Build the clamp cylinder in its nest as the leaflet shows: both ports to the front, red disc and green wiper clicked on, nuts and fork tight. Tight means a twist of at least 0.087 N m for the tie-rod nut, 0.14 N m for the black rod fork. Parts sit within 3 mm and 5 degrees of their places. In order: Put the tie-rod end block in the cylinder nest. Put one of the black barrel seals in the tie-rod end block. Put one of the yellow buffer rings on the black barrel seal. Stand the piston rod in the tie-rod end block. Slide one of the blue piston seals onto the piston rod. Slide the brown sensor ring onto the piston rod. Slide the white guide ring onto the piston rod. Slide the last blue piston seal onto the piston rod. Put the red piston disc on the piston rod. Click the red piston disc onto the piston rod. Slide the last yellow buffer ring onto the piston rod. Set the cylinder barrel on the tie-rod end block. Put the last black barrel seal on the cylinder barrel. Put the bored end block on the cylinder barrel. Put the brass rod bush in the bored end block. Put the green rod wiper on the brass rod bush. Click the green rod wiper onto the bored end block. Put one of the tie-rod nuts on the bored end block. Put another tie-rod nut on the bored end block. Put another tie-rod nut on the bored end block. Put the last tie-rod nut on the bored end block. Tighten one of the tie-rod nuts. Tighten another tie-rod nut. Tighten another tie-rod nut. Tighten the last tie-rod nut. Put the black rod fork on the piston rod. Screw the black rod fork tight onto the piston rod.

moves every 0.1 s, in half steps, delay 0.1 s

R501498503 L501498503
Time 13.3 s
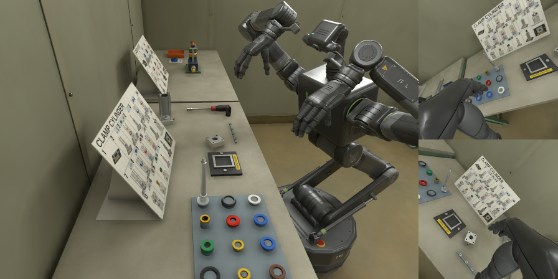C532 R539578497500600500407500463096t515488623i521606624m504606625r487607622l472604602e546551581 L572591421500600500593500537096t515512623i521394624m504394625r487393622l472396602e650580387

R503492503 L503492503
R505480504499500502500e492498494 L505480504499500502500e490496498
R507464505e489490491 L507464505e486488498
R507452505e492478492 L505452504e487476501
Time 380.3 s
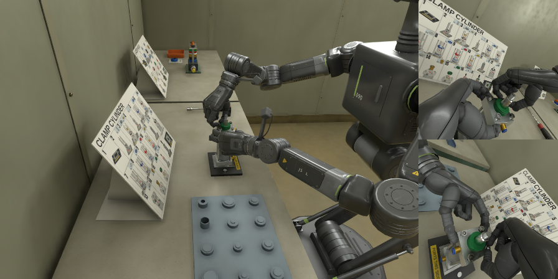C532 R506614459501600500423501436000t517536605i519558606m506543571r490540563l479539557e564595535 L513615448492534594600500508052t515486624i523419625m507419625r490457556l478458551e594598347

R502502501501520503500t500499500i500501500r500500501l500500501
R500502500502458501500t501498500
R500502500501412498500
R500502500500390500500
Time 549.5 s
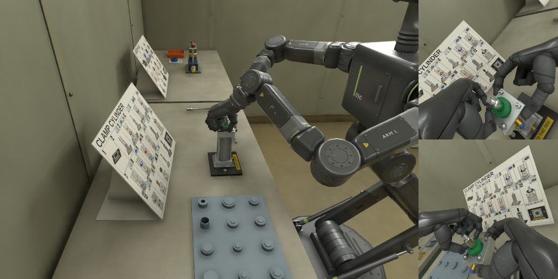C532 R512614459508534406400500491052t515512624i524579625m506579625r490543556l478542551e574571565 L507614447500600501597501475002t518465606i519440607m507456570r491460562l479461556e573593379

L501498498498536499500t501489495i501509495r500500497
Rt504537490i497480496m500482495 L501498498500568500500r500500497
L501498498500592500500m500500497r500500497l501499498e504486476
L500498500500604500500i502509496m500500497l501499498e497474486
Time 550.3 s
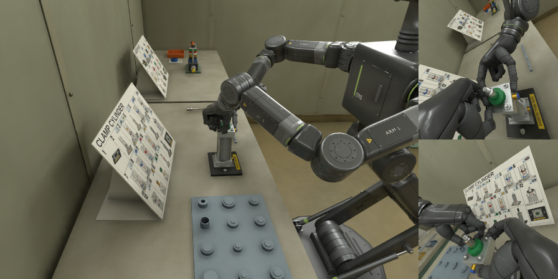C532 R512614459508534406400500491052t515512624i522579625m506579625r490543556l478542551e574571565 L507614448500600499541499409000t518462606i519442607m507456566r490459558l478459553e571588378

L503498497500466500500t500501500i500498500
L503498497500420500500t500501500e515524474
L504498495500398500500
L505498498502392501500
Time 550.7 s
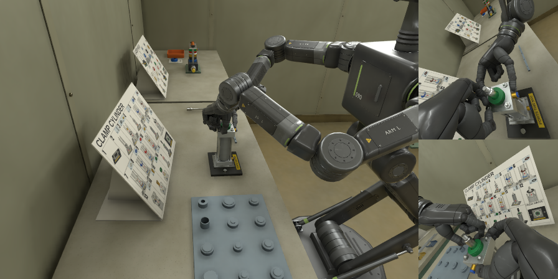C532 R512614459508534406400500491052t515512624i522579625m506579625r490543556l478542551e574571565 L507614448500600499552499415000t518464606i518440607m507456568r490459560l478459555e572589377

L505498498502398501500
L504498500502410501500t500501500i499499501m500500503r500501502l500501502
L503496499499438502500t500496498i500503499m499500505r500500505l501502504
L503496499497468501500t501492496i501507497m500500502r500500502l501501502
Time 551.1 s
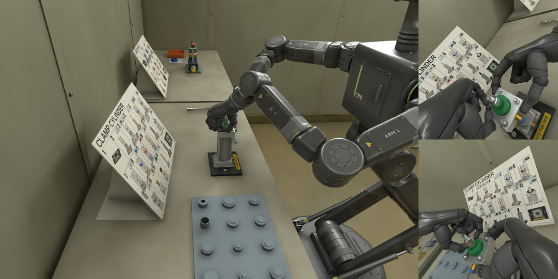C532 R512614459508534406400500491052t515512624i522579625m506579625r490543556l478542551e574571565 L507614447500600501595500467001t517464606i518440607m507456569r490459561l478459555e573592377

L503498499498508499500t501488494i502510495m500500497r500499498l500499498
L501498498500544500500m500500497r500500497l501500497
L501498498500574500500m500500497r500500497l501500498
L500498500500594500500m500500497r500500497l500499498e501484477
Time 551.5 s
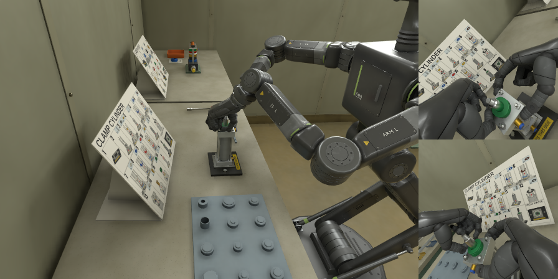C532 R512614459508534406400500491052t515512624i522579625m506579625r490543556l478542551e574571565 L507614448500600500595500468000t517463605i519442606m507457569r490459561l479460555e573592378

L500498500500606500500l500500498
L500498500500608500500m500500497r500499497l500500498
Rt504537490 L502498501502596501500t501493497i501506498m500500499r500500499l500500499
Ri499481497 L502498501502560501500t500498499i500502499m500500501r500500501l500500501
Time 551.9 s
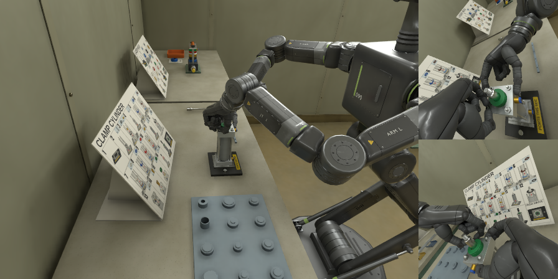C532 R512614459508534406400500491052t515512624i522579625m506579625r490543556l478542551e574571565 L507614448501600499552499415000t517462605i519441606m507457566r490459558l479460553e572588376

L503498499502512501500t500501500i500499500
L505500498499454502500t500502500i500498500e512522483
L505500498499412502500e521548487
L504498495500392500500
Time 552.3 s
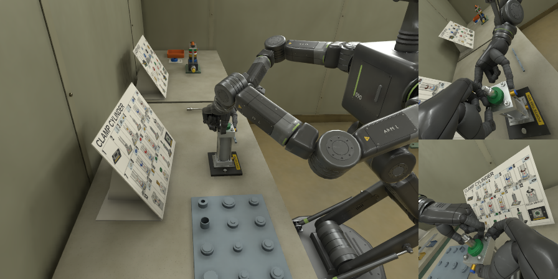C532 R512614459508534406400500491052t515512624i523579625m507579625r490543556l478542551e574571565 L507614448500600500541500409000t517464606i519441607m507457567r490459559l478460554e571588378

L503496497500386500500e508532512
L502496496499398502500
L503496499501418503500t500498501i499499501m500500508r500501507l501501506e492500525
L503496497499450502500t501496499i500503500m500500507r500500506l501501505
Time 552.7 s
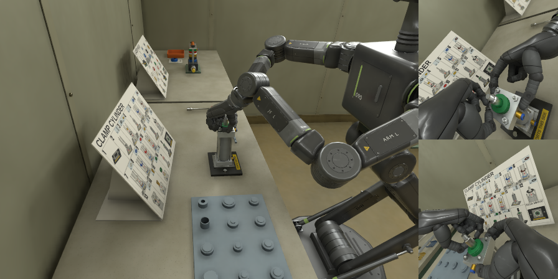C532 R512614459508534406400500492052t515513624i523579625m507579625r490543556l478542551e574571565 L507614448500600500592500460002t517465606i519440607m507456567r490459559l478460554e573595379

L503498497500484500500t501491496i501507497m500500502r500500502l500500502
L501498498498524499500t502489494i502510495m500500497r500500497l500500497
L501498498498556499500r500500497l501500497
L500498500500584500500t501490495m500500497r500500497l501499498
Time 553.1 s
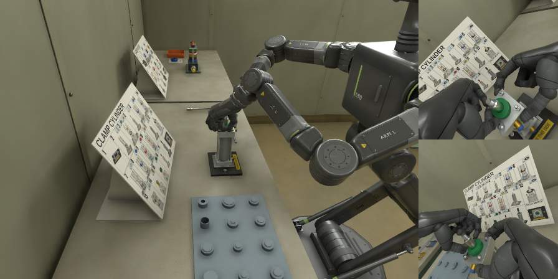C532 R512614459508534406400500492052t515513624i523579625m507579625r490543556l478542551e574571565 L507614448500600500597500474000t518462605i518442607m507457571r490460563l479460557e573595380

L500498500500604500500m500500497r500500497l501499498e499478478
L500498500502610501500i502509496m500500497l500500498
L502498501502610501500t501491495i501508496l500500498
L502498501502580501500t500496498i500504498m500500499l500499500
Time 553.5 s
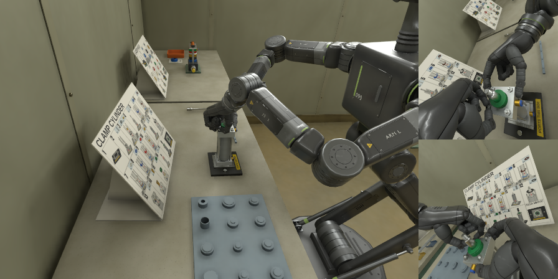C532 R512614459508534406400500492052t515513624i523579625m507579625r490543556l478542551e574571565 L507614448500600499560499420000t518462606i519441607m507457567r491460559l479460554e573591377

Lt500501500i499500500m500500502r500500501l500500501
L504498500500480500500t500501500i500499500m500500502
L503498497500430500500t500502500i500498500
L504500495500400500500e517526475
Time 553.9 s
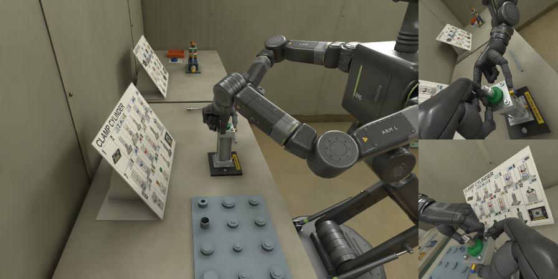C532 R512614459508534406400500491052t515513624i523579625m507579625r490543556l478542551e574571565 L507614448500600500535500406000t518463606i518441607m507457568r491460560l479460554e571589380

L504498495499390502500
L505496498499396502500
L503496499499408502500
L503498499502432501500t500498500i500504501m499500506r499500506l500501505
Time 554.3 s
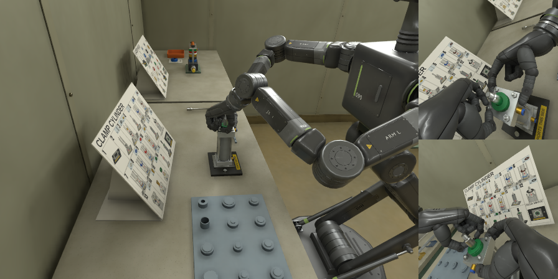C532 R512614459508534406400500491052t515513624i523579625m507579625r490543556l478542551e574571565 L507614447500600500587500451001t518464606i518439607m507457568r491460560l479460555e573593377

L503498497500464500500t500497499i500502500m500500505r499500505
L503498497498498499500t501492496i501506497m500499501r499499502l500500501
Rt503537490i499480496 L501498498497536501500t502489494i502508494m500500497r500500497l501500497
L501498498500568500500r500500497l501499497
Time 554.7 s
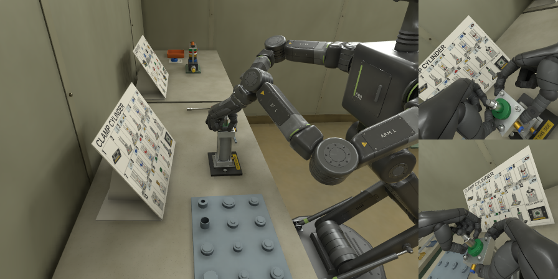C532 R512614459508534406400500491052t515513624i523579625m507579625r490543556l478542551e574571565 L508614448500600500598500478000t517463606i518441607m506457572r490460565l478461559e573593380

L501498498500594500500i501509496m500500497r500500497l501499498
L500498500500608500500t501490495m500500497r500500497l501499498e495476487
L500498500502610501500m500500497l500500498
L500498500502600501500t501493497i501506497l500500499
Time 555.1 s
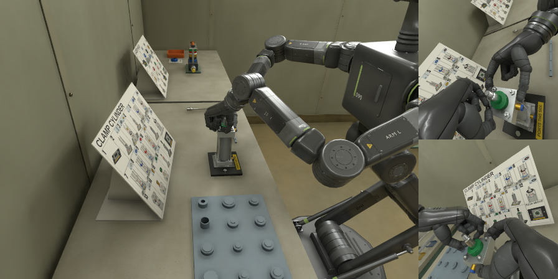C532 R512614459508534406400500492052t515513624i523579625m507579625r490543556l478542551e574571565 L507614448501600499569499427000t518462606i518441607m506457568r490460561l479460555e573591376

L502498501502564501500t500498499i500502499m500500501r500500501l500500501
L502498501502518501500t500501500i500499500m500500502
L503498497500458500500t500502500i500498500
L504498495497414501500e517524470
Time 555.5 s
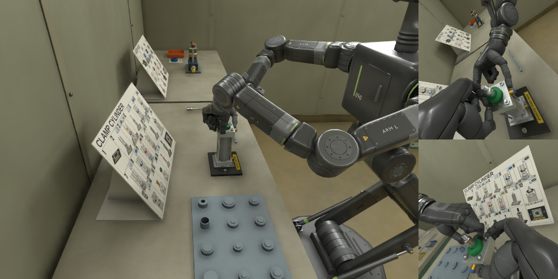C532 R512614459508534406400500492052t515512624i523579625m507579625r490543556l478542551e574571565 L507614448500600500530500405000t518463606i518442607m506457568r490460560l479460555e571588380

L506498496499394502500
L505498498501390503500
L503498497502402501500
L503496499502416501500
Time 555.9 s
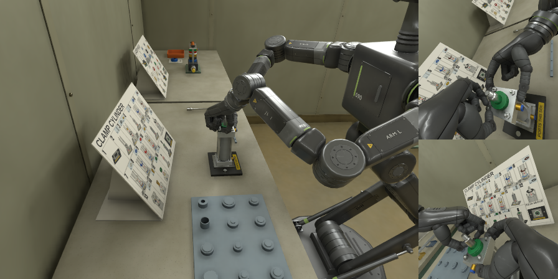C532 R512614459508534406400500492052t515513624i523579625m507579625r490543556l478542551e574571565 L507614447500600500582500443001t518465606i518440607m506457568r490460561l479460555e573592376

L503496499500446500500
hold
L503498497500494500500
hold
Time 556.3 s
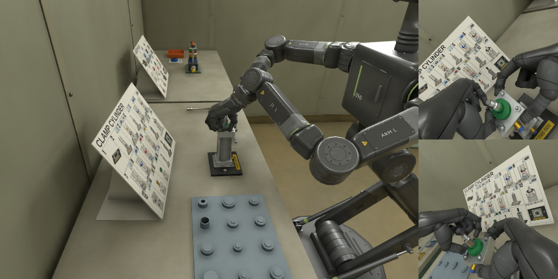C532 R512614459508534406400500491052t515513624i523579625m507579625r490543556l478542551e574571565 L507614448500600500598500480002t518465606i518440607m506457568r490460561l479460555e572592380

hold
L501498498t500498501i500503501m500499506r500500505l500501505
L501498498498504499500t500498500i500501500l500501504
L503498499498526499500t500494497i500504498m500500502r500499502l500500502
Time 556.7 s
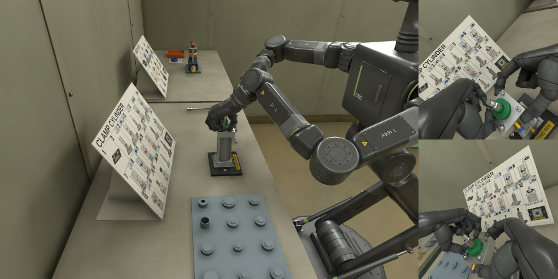C532 R512614459508534406400500492052t515513624i523579625m507579625r490543556l478542551e574571565 L507614447500600500598500480000t518464607i518441608m506457571r490460563l479461557e572593380

L503498499500556500500t501490495i501507496m500500497r500499498l501500497
L501498498500582500500t501489494i502509495r500500497l501499497
L500498500500600500500m500500497r500500497e500480480
L500498500502608501500i502509495m500500497r500500497l500500498
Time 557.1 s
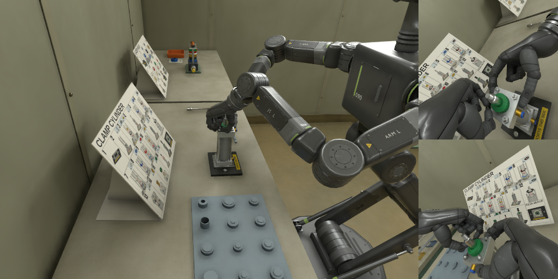C532 R512614459508534406400500492052t515513624i523579625m507579625r490543556l478542551e574571565 L507614448500600499581499442000t518462606i519441607m506457570r490460562l479460556e573592376

L500498500502608501500t501491495l500500498
L502496501502582501500t500496498i500504498m500500499r500500499l500500499
L502496501502544501500t500501500i499500500m500500502r500500502l500500501
L503498499500486500500i500499500r500500502
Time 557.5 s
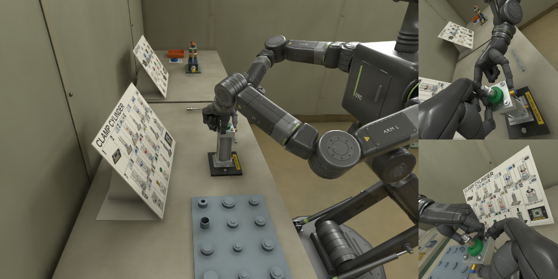C532 R512614459508534406400500492052t515512624i523579625m507579625r490543556l478542551e574571565 L507614448500600500530500405000t518462606i519441607m506457568r490460560l479460554e571587379

L505498498500434500500t500501500i500498500e516536487
L504500495500400500500e520554493
L503498497500388500500
L503496497499390502500
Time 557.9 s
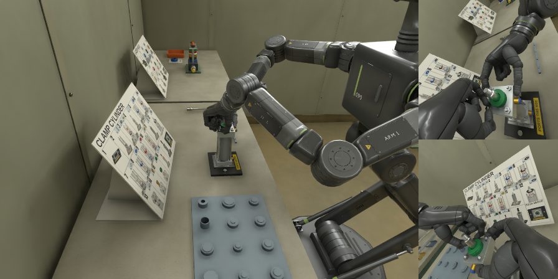C532 R512614459508534406400500492052t515513624i523579625m507579625r490543556l478542551e574571565 L507614448501600500570500428000t517464606i518440607m506457570r490460562l478460556e573593378

L504496500499406502500
L503498499501430503500t500501500i500504501m500500505r500500504l500501504e492498523
L503498497499462502500t500497499i500502500m500500504r500500503l500501503
L502498496500500500500i500502499m500500501r500500501l500500501
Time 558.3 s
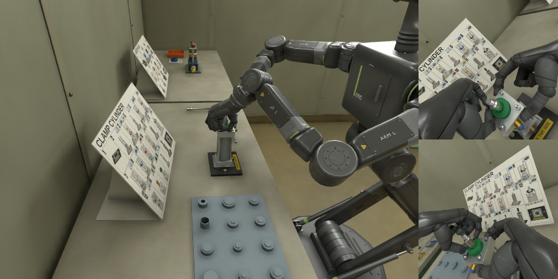C532 R512614459508534406400500492052t515513624i523579625m507579625r490543556l478542551e574571565 L507614448500600501598501479000t517464606i518441607m507457572r490460564l478461558e573595381

L501498498498538499500t501494498i501503498m500500497r500499498l501499498
L501498498498568499500r500500497
L500498500500592500500t501495498m500500497r500500497l501499498
L500498500500608500500t501494497i501504498m500500497r499500497l500500498e497478488
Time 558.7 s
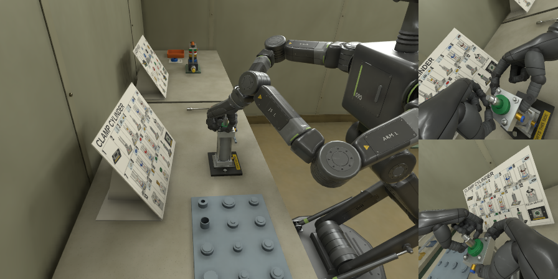C532 R512614459508534406400500492052t515513624i523579625m507579625r490543556l478542551e574571565 L507614448500600499587499450000t517462606i519441607m507457571r491459563l479460557e573594379

L500498500502610501500i501505498l500500498
L502498501502602501500t500496498i500504498r500500499l500500499e482462523
L502498501502566501500t500499500i500501500m500500501r501500501l500500501
L502498501502518501500t500501500i500499500m500500502
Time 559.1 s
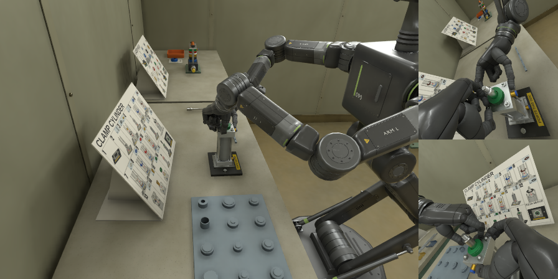C532 R512614459508534406400500492052t515513624i523579625m507579625r490543556l478542551e574571565 L507614448500600500533500406000t517463606i519442607m507457568r490460560l479460555e571589379

L505498498500460500500t500502500i500498500
L504498495500418500500e515524470
L504498495499398502500
L503498497501392503500
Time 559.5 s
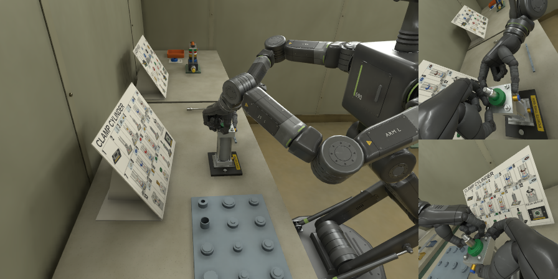C532 R512614459508534406400500492052t515513624i523579625m507579625r490543556l478542551e574571565 L507614448501600500561500421001t517464606i519440607m507457570r491459562l479460556e572590377

L504498500502398501500
L504498500502414501500t500499500i499500501m500500504r499500505l500501504
L503496499500442500500
L503496497498472499500t501495498i500504499m500500502r499500502l500500502
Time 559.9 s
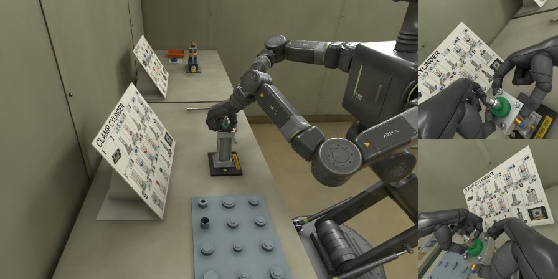C532 R512614459508534406400500492052t515513624i523579625m507579625r490543556l478542551e574571565 L507614448500600501597501474001t517465606i518440607m507457572r490460564l478461558e573592378

L502498496498512499500t501491495i501508496m500500497r500500497l501500497
L501498498500546500500t502489494i502510494r500500497l501499497
L499498497500576500500t501490495m500500497r500500497
L500498500500596500500m500500497r500500497l501499498e501484477
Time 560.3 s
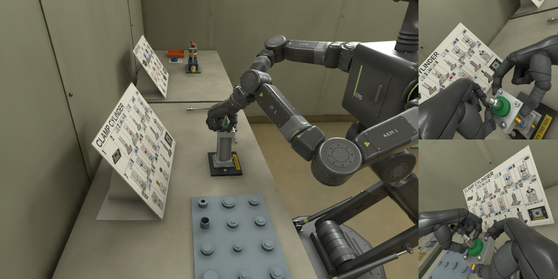C532 R512614459508534406400500492052t515513624i523579625m507579625r490543556l478542551e574571565 L507614448500600500592500461000t518463605i518442607m507457570r490460563l479460557e573592378

Ri499481497m499482495 L500498500500608500500m500500497l500500498
L500498500502610501500i502509495m500500497r500500497l500500498
L502498501502594501500t501494497i501505497m500500499r500500499
L502498501502556501500t500499500i500501500m500500501r500500501l500500501
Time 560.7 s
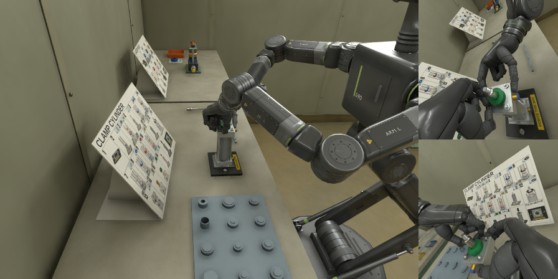C532 R512614459508534406400500492052t515513624i524579625m506579625r490543556l478542551e574571565 L507614448500600499543499410000t518462606i519441607m507457567r490460560l479460554e572589377

L502498501502506501500t500501500i500499500m500500502
L503498499500450500500t500502500i500498500e513524486
L504500495500408500500e522550490
L506498496500390500500
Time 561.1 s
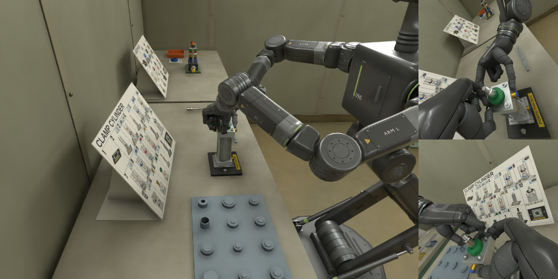C532 R512614459508534406400500492052t515513624i524579625m506579625r490543556l478542551e574571565 L507614448500600499550499413000t518464606i519440607m507457568r490460561l478460555e571589378

L505498498502390501500
L503496497502400501500
L503496499499420502500t500498501i500502501m499500506r500500505l500501504
L503498499499454502500t500498500i500501500e492494518
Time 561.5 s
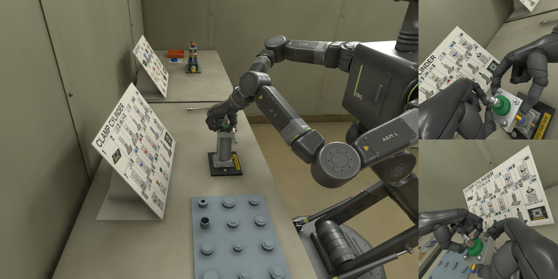C532 R512614459508534406400500492052t515513624i524579626m506579625r490543556l478542551e574571565 L507614448500600501594500467001t518464606i518440607m507457569r490460561l478460556e574595379

L503498499500486500500t501493497i501505498m500500502r500500502l501500501
L502498496498526499500t501490494i501508495m500500497r500500497l501499497
L501498498498560499500t501489494i501509495r500500497l501499497
L499498497500588500500m500500497r500500497l501500498
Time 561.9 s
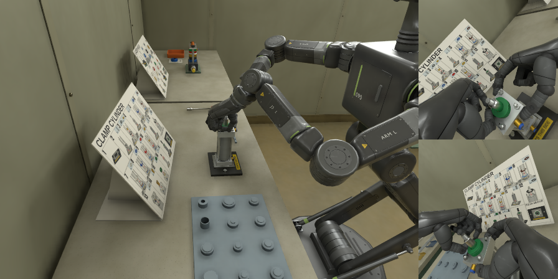C532 R512614459508534406400500492052t515513624i524579626m506579625r490543556l478542551e574571565 L507614448500600500595500468000t518463606i518441607m506457571r490460563l479460557e573595380

L500498500500604500500m500500497r500500497l500500498
L500498500500612500500m500500497l500500498e488472502
L500498500502608501500t501491495i502508496
L500496500504576502500t500496498i500503499m500500501r500500501l501500500e482468521
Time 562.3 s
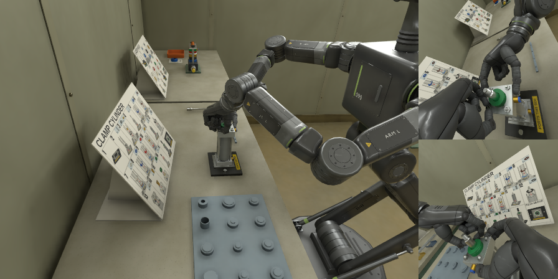C532 R512614459508534406400500492052t515513624i524579626m506579625r490543556l478542551e574571565 L507614448500600499551499414000t518462606i518441607m506457567r490460560l479460554e573591378

Lt500501500i500499500m500500502l500500501
L503498499500476500500t500501500
L503498497500428500500t500502500i500498500l500500501e515524476
L506498496500400500500t500501500
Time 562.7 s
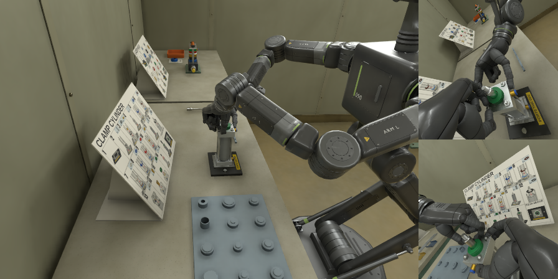C532 R512614459508534406400500492052t515513624i524579626m506579625r490543556l478542551e574571565 L507614448500600500541500409000t518464606i518440607m506457569r491460561l479460555e571588379

L505498498502390501500
L503498497502396501500
L503498499502408501500t500501500m500500501r500500501l500500501
L504496500500432500500t500498500i500504501m500499505r500500505l500501504
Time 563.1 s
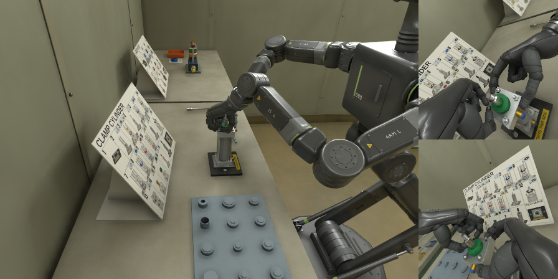C532 R512614459508534406400500492052t515513624i524579626m506579625r490543556l478542551e574571565 L507614447500600501591500458001t518465606i518440607m506457569r491460561l479460555e573592376

L504496500498462499500t500498499i500501500r500500504
L503498499498500499500t500494497i500505498m500499501r499499501l500500501
L502500496498538499500t501490495i502508495m500500497r500500497l501500497
L500498496500568500500l501500497
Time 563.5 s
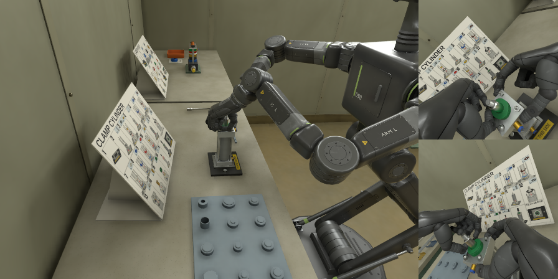C532 R512614459508534406400500492052t515513624i524579626m506579625r490543556l478542551e574571565 L507614448500600500597500475000t518463605i518442607m506456573r490460565l478461558e572592380

L499498497500590500500m500500497r500500497l501499498
L500500500500604500500t501490495i501508496m500500497r500500497l500500498e497478486
L500500500502610501500i501509495m500500497l500500498
L500498500502604501500t501492496i501507497r500500498l500500498
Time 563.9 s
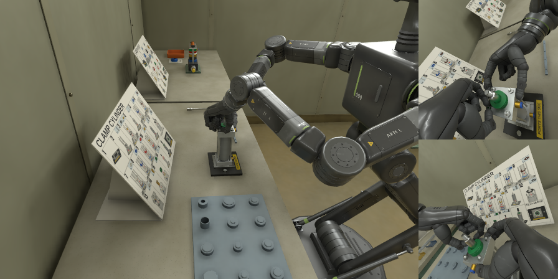C532 R512614459508534406400500492052t515513624i524579626m506579625r490543556l478542551e574571565 L507614448500600499564499423000t518462606i519441607m506456568r490460561l479460555e573590376

L502498501502570501500t500497499i500503499m500500501r500500501l500500501
L502498501502524501500t500501500i500499500m500500502
L503500499502464501500t500502500e509518489
L503500497500418500500i500498500e520550489
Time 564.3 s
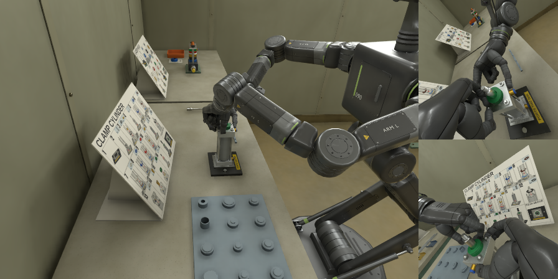C532 R512614459508534406400500492052t515513624i524579626m506579625r490543556l478542551e574571565 L507614448500600500532500405000t518463606i519441607m506456569r491460561l479460555e570587380

L504498495500394500500e519554497
L503498497502388501500
L503496497502398501500
L504496500499412502500e492496523
